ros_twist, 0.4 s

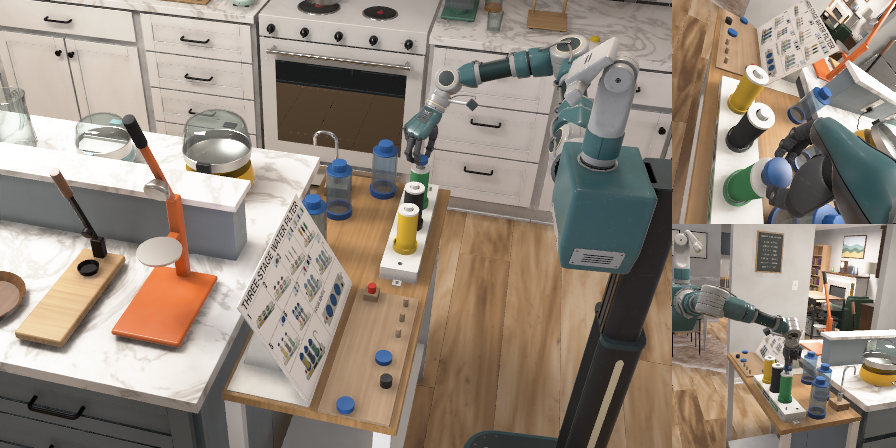R 410 -443 1063, 0 0 -100, 62 78 0, 33, tips 15 21 124, 24 68 125, 6 69 125, -10 42 56, -22 42 51. Base. Camera 416 1377 2185, 10 -79 -60, -99 -14 2

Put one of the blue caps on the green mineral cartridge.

twist: {linear: {x: -0.001, y: 0.000, z: -0.006}, angular: {x: 0.00, y: 0.00, z: 0.00}}
gripper: {position: 0.018}
thumb: {thumb_x: 0.000, thumb_y: 0.000, thumb_z: 0.000}
index: {index_x: 0.000, index_y: 0.000, index_z: 0.000}
middle: {middle_x: 0.000, middle_y: 0.000, middle_z: 0.000}
ring: {ring_x: 0.000, ring_y: 0.000, ring_z: 0.000}
little: {little_x: 0.000, little_y: 0.000, little_z: 0.000}
cmd_vel: {linear: {x: 0.000, y: 0.000}, angular: {z: 0.000}}
